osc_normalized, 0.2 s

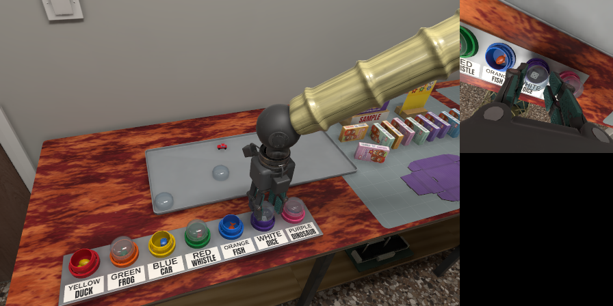R 631 -113 81, 0 0 -100, 4 -100 0, 42. Camera 238 147 647, 70 -29 -66, -35 -94 3

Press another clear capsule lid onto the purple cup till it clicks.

[0.002, 0.006, -0.077, 0.000, 0.000, 0.000, 0.36]
